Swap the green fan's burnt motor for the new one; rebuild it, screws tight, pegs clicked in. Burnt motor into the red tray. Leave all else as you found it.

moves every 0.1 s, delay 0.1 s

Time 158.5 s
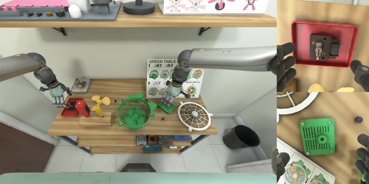C550 R555637351500600500430500428106t500437645i523561647m500561647r477561647e605534306 L380641354500600500499500600086t500553645i523449647m500450647r477449647e375541286 E500550

R501500499 L501492499
hold
L501498498
hold
R501499499
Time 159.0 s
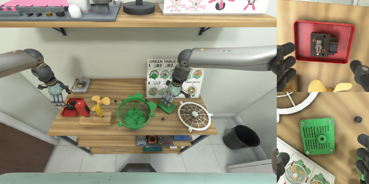C550 R555637351500600500430500428106t500437645i523561647m500561647r477561647e605534306 L380639354500600500499500600086t500553645i523449647m500450647r477449647e375540285 E500550

R501498499e497499501 L500498499e503499503
Re497501500 Le503501502
Re498505499 Le502506501
Re499507499 L501498499e501509501
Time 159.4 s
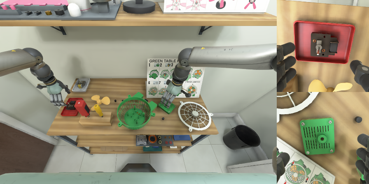C550 R556634351500600500430500429106t500437645i523561647m500561647r477561647e605531305 L380636354500600500499500600086t500553645i523449647m500450647r477449647e375538285 E500550

Re500508499 Le501510501
Re499509499 Le502510501
Re499510498 Le502511500
Re499510498 Le502511501
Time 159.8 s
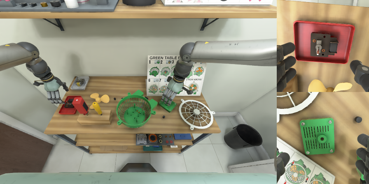C550 R555629351500600500430500429106t500437645i523561647m500561647r477561647e606528305 L380631354500600500499500600086t500553645i523449647m500450647r477449647e374536284 E500550

R501499499e499508499 L501499499e502510501
Re498506500 L501499499e502507502
R501500499e498505501 L501500499e502505502
Re497502501
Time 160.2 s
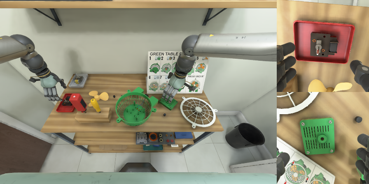C550 R555622351500600500430500429106t500437645i523561647m500561647r477561647e606525303 L380624354500600500499500600086t500553645i523449647m500450647r477449647e374533283 E500550

hold
hold
hold
hold
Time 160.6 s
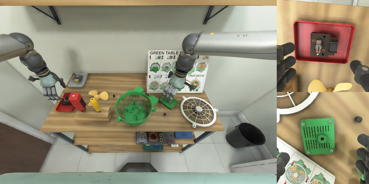C550 R556621351500600500430500429106t500437645i523561647m500561647r477561647e606524303 L380623354500600500499500600086t500553645i523449647m500450647r477449647e374533283 E500550

B500501499
B501509492
B502521479
B503536465
B504547455
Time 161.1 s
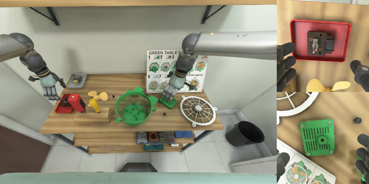C550 R555621351500600500430500429106t500437645i523561647m500561647r477561647e603524302 L380622354499600500499500600086t500553645i523449647m500450647r477449647e371533285 E500550

B505554448
R497499499 B505556446
L501499499 B505555447
B505550451
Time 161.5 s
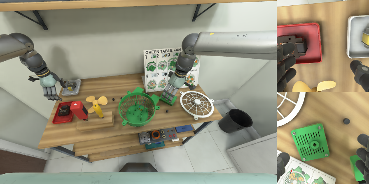C550 R556621351500600500430500428106t500437645i523561647m500561647r477561647e606524303 L380623354500600500499500600086t500553645i523449647m500450647r477449647e375533284 E500550

B504541459
B503529471
B501515485
hold
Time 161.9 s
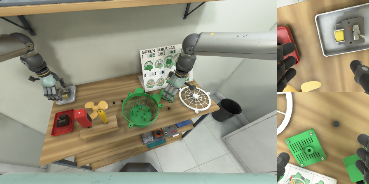C550 R556621351500600500430500429106t500437645i523561647m500561647r477561647e608524303 L381623354500600500499500600086t500553645i523449647m500450647r477449647e376532283 E500550

hold
hold
hold
hold
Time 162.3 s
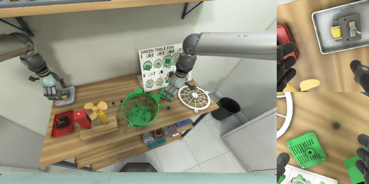C550 R555621351500600500430500429106t500437645i523561647m500561647r477561647e605524303 L380622354500600500499500600086t500553645i523449647m500450647r477449647e373533283 E500550

hold
hold
hold
L501498500500499500500
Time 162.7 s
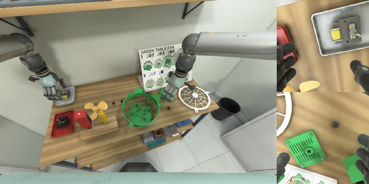C550 R555621351500600500430500429106t500437645i523561647m500561647r477561647e606524303 L380623354500600500499500600086t500553645i523449647m500450647r477449647e374533283 E500550

L494501506500495500500
L486504513500491500500
L479509519500487500500
L476513522501485501500
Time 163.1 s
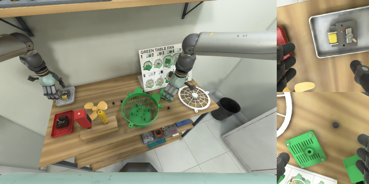C550 R555621351500600500430500429106t500437645i523561647m500561647r477561647e606524303 L376624358500600499490501599086t500553645i523449647m500450647r477449647e378534289 E500550

L480515519501487501500
L486513513501490500500
L493507506
hold
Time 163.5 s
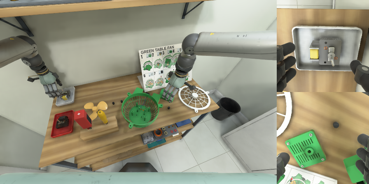C550 R555621351500600500430500429106t500437645i523561647m500561647r477561647e606524303 L367631366500600500472500596086t500553645i523449647m500450647r477449647e385539296 E500550

L501499499500500501500
L501499498
hold
L501500499
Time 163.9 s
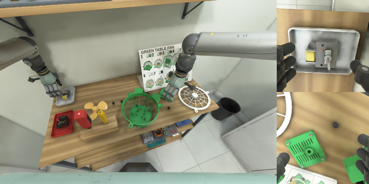C550 R555621351500600500430500429106t500437645i523561647m500561647r477561647e606524303 L367631366500600500472500596086t500553645i523449647m500450647r477449647e385540296 E500550

L504507500500499500500
L507515500500498500500
L507518501
L506516501500499500500
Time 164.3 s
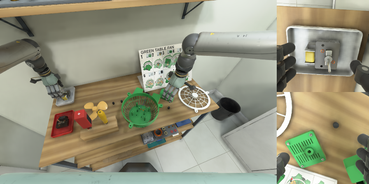C550 R555621351500600500430500429106t500437645i523561647m500561647r477561647e606524303 L369635367500600500471500596086t500553645i523449647m500450647r477449647e386543298 E500550

L504514499
L502513498
L501512499501500500500
L501511499
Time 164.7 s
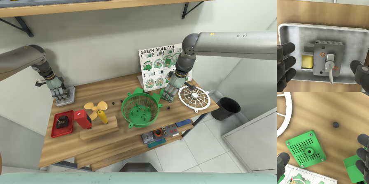C550 R555621351500600500430500429106t500437645i523561647m500561647r477561647e606524303 L370642367500600500470500595086t500553645i523449647m500450647r477449647e387546299 E500550

L501506498
hold
hold
hold
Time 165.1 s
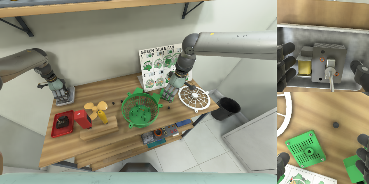C550 R555621351500600500430500429106t500437645i523561647m500561647r477561647e606524303 L370645367500600500470500595086t500553645i523449647m500450647r477449647e387547299 E500550

hold
hold
L500499498
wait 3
Lt500494500i500503500m500503500r500503500
Lt500493500i500505500m500504500r500504500
Lm500504500r500504500
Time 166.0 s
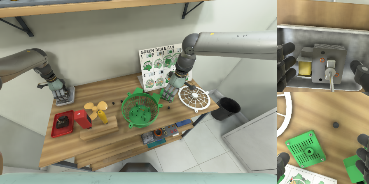C550 R555621351500600500430500429106t500437645i523561647m500561647r477561647e606524303 L370645367500600500470500595084t500552645i523450647m500450647r477449647e387547299 E500550

Lt500497500i500505500m500504500r500504500
Li500505500m500505500r500504500
Li500505500r500505500
Lt500498500i500505500m500505500r500505500
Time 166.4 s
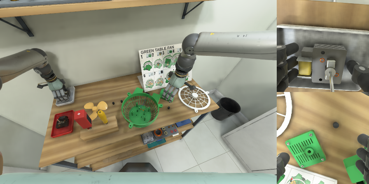C550 R555621351500600500430500429106t500437645i523561647m500561647r477561647e606524303 L370645367500600500470500595074t500547645i523456647m500455647r477454647e387547299 E500550

Lt500497500i500505500m500505500r500505500
Lt500497500i500505500m500505500r500505500
Lt500496500i500505500m500499500r500505500
Lt500495500i500505500m500499500r500505500
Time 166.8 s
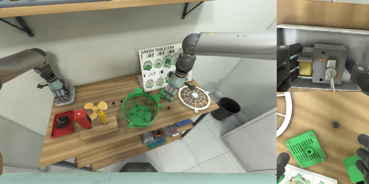C550 R555621351500600500430500429106t500437645i523561647m500561647r477561647e606524303 L370645367500600500470500595068t500545645i523462647m500459647r477460647e387547299 E500550

Lt500495500i500505500r500505500
Lt500495500i500499500r500505500
Lt500494499i500503499m500503499r500503499
Lt500481497i500510498m500510499r500509498
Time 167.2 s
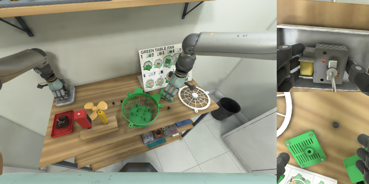C550 R555621351500600500430500429106t500437645i523561647m500561647r477561647e606524303 L370645367500600500470500595065t500542645i523464647m500458647r477464647e387547299 E500550

Lt500470492i500517497m500516498r500516497
Lt500467491i500518497m500516498r500518497
Lt500466490i500520496m500518497r500520496
hold
Lr500519496
hold
L501491498
L501479498
L510469497500496500500
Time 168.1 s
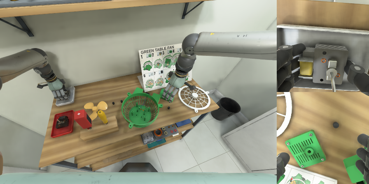C550 R555621351500600500430500429106t500437645i523561647m500561647r477561647e606524303 L370644367500600500470500595060t500539645i523465646m500461646r477465647e387547298 E500550

L526467492500488500500
L541472489501482500500e489483488
L549481487501478501500e492487491
L553487486500476500500e498486496
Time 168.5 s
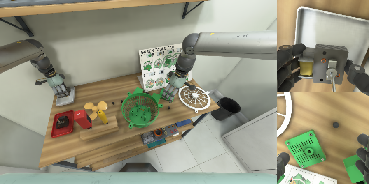C550 R556620351500600500430500429106t500437645i523561647m500561647r477561647e606523303 L382631364500600501452499588060t500539645i523465646m500461646r477465647e381538292 E500550

L553489486500475500500e503489502
L553490486500475500500e506489504
L554489487500475500500e509489507
L552489486500475499500e512487509
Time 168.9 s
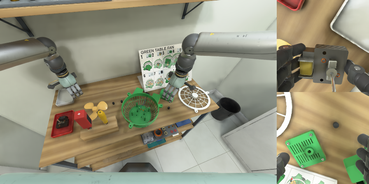C550 R555621351500600500430500429106t500437645i523561647m500561647r477561647e606524303 L405628358499600500424499564060t500539645i523465646m500461646r477465647e382533292 E500550

L553488486500475499500e513489510
L553489486500475500500e517489513
L553489486500475500500e520487514
L553489486500475499500e522489515
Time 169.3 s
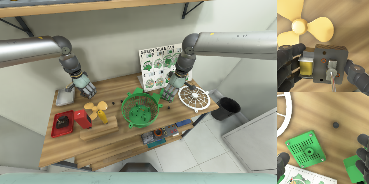C550 R555621351500600500430500429106t500437645i523561647m500561647r477561647e606524303 L424625354499600500407499537060t500539645i523465646m500461646r477465647e386529295 E500550

L552489486500475499500e524488515
L551489487501475500500e526490516
L553489486501474500500e531489517
L553490486500474500500e533488516
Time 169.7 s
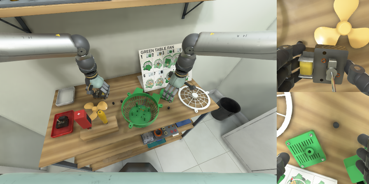C550 R555621351500600500430500429106t500437645i523561647m500561647r477561647e606524303 L447621348500600500400500501060t500539645i523465646m500461646r477465647e395524301 E500550

L552490487500475499500e534492516
L552492487500475499500e536493515
L553494486500475499500e540491514
L552496486500475500500e540497513
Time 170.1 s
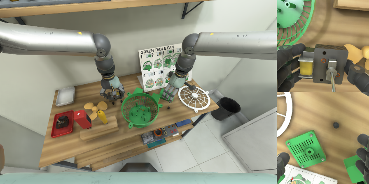C550 R555621351500600500430500429106t500437645i523561647m500561647r477561647e606524303 L470618343500600500407500464060t500539645i523465646m500461646r477465647e410520308 E500550

L552498486501475500500e540503513
L547501487501478499500e539505511
L536504491500482499500e533498506
L522505493500488499500e523499503
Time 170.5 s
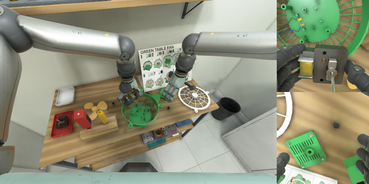C550 R555621351500600500430500429106t500437645i523561647m500561647r477561647e605524303 L493618337500600500427500431060t500539645i523465646m500461646r477465647e430519313 E500550

L508501496
hold
hold
L499498499500500500500
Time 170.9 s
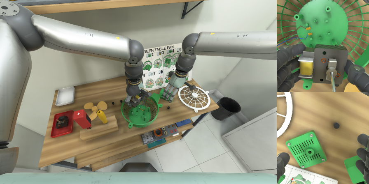C550 R555621351500600500430500429106t500437645i523561647m500561647r477561647e605524303 L497619335500600500433500426060t500539645i523465646m500461646r477465647e432518314 E500550

B500499501
B500492507
B499480519
B499466533
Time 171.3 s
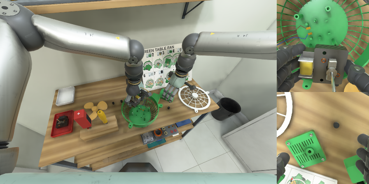C550 R556620351500600500430500429106t500437645i523561647m500561647r477561647e607524304 L498619335500600500433500426060t500539645i523465646m500461646r477465647e434518313 E500550

L503498499 B499455544
B499447551
B500443556
B500444555
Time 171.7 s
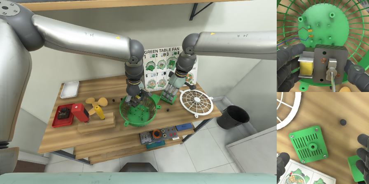C550 R556621351500600500430500429106t500437645i523561647m500561647r477561647e606524303 L498619336500600500433500426060t500539645i523465646m500461646r477465647e433518314 E500550

B500449550
B499456543
B499468532
B499482518
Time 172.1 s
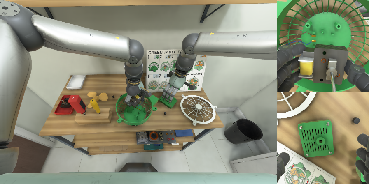C550 R555621351500600500430500429106t500437645i523561647m500561647r477561647e604524303 L497619336500600500433500426060t500539645i523465646m500461646r477465647e431518314 E500550

hold
hold
hold
hold
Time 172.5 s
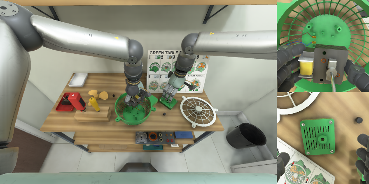C550 R555621351500600500430500429106t500437645i523561647m500561647r477561647e605523303 L497619336500600500433500426060t500539645i523465646m500461646r477465647e431518313 E500550

hold
hold
hold
hold
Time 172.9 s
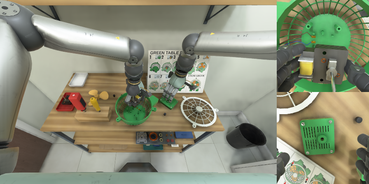C550 R555621351500600500430500429106t500437645i523561647m500561647r477561647e605524303 L497619336500600500433500426060t500539645i523465646m500461646r477465647e432518314 E500550

hold
hold
R500500499e498500502 L500499499e501500501
Re498497503 Le502498502
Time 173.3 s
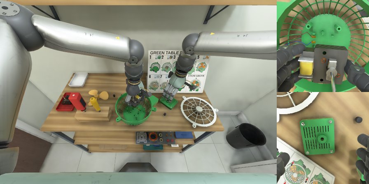C550 R555621351500600500430500429106t500437645i523561647m500561647r477561647e605523303 L498619336500600500433500426060t500539645i523465646m500461646r477465647e432518314 E500550

Re497495504 Le503495503
Re497494505 Le503494504
Re497493505 L498499498e503494504
Re497492505 Le503493504
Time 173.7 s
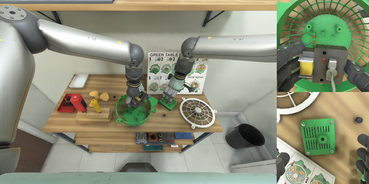C550 R555627351500600500430500428106t500437645i523561647m500561647r477561647e605526304 L498625336500600500433500426060t500539645i523465646m500461646r477465647e433521315 E500550

Re497493505 Le503494504
Re497493504 Le503494503
R499499498e497494504 L499498499e503495502
Re497496503 Le502497502
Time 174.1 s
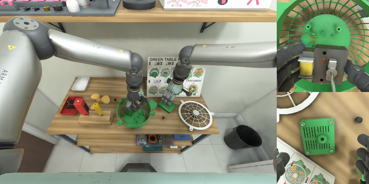C550 R556635351500600500430500428106t500437645i523561647m500561647r477561647e604530306 L497633335500600500433500426060t500539645i523465646m500461646r477465647e434526316 E500550

hold
hold
hold
hold
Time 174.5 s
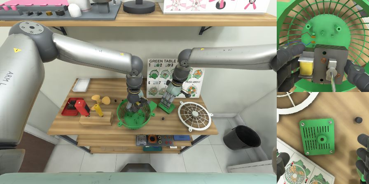C550 R555637351500600500430500428106t500437645i523561647m500561647r477561647e604532306 L497635336500600500433500426060t500539645i523465646m500461646r477465647e434528316 E500550

hold
L501510499500500499500
L503523499500499498500
L502535498e507523504
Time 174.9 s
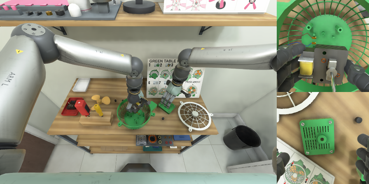C550 R555636351500600500430500428106t500437645i523561647m500561647r477561647e604532306 L498640336501600500433501426060t500539645i523465646m500461646r477465647e435532317 E500550

L500538499e508525504
L499531498e506522503
L499520499e504513502
L499510499
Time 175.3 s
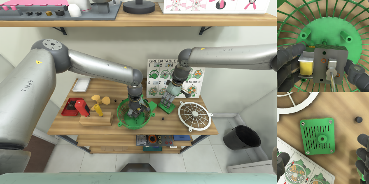C550 R555637351500600500430500428106t500437645i523561647m500561647r477561647e604532306 L498655335502600499433501425060t500539645i523465646m500461646r477465647e437541318 E500550

hold
L499498498
hold
L499498499
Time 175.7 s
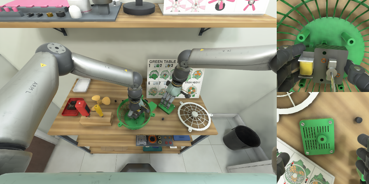C550 R555638351500600500430500428106t500437645i523561647m500561647r477561647e604533306 L498656336502600500433501425060t500539645i523465646m500461646r477465647e438542319 E500550

L499499499
L498501500500500501500
L498502500
L499503499
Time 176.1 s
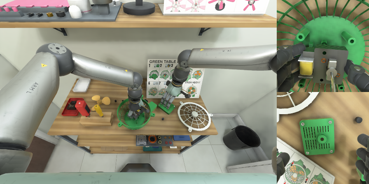C550 R555638351500600500430500428106t500437645i523561647m500561647r477561647e604533306 L498657336501600500433500426060t500539645i523465646m500461646r477465647e438543319 E500550

L500503499
L499502499
L499501498
hold
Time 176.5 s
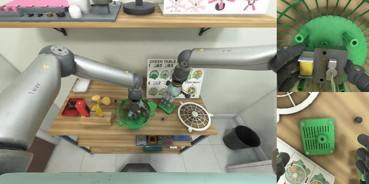C550 R555638351500600500430500428106t500437645i523561647m500561647r477561647e604533306 L498659336501600500433500425060t500539645i523465646m500461646r477465647e438544319 E500550

hold
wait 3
L498498500
hold
hold
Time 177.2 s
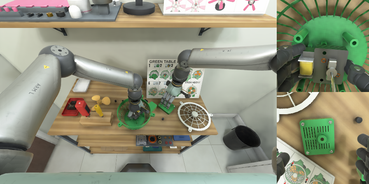C550 R555638351500600500430500428106t500437645i523561647m500561647r477561647e604533306 L498659336501600500433500426060t500539645i523465646m500461646r477465647e438544319 E500550

hold
L499503499
L499506499
L499505499
hold
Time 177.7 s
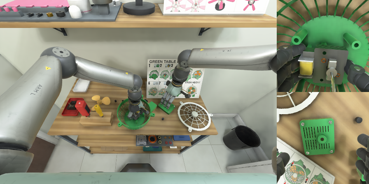C550 R555638351500600500430500428106t500437645i523561647m500561647r477561647e604533306 L498661336501600500433500425060t500539645i523465646m500461646r477465646e439546319 E500550

hold
L500500499t500474494i500515498m500513498r500514498
Lt500491499i500505500m500504500r500505500
Lt500501500i500499500m500499500r500499500
hold
Li500499500m500499500r500499500
Lt500499500i500499500m500499500r500499500
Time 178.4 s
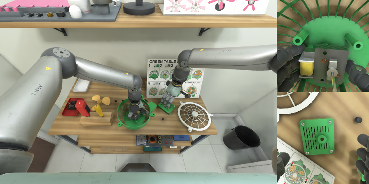C550 R555638351500600500430500428106t500437645i523561647m500561647r477561647e604533306 L498661336501600500433501425064t500542645i523464647m500460646r477464647e439546319 E500550

Lt500502500i500497500m500497500r500497500
Lt500506500i500491500m500494500r500492500
Lt500511500i500489500m500491500r500489500
Lt500510500i500489500m500490500r500489500
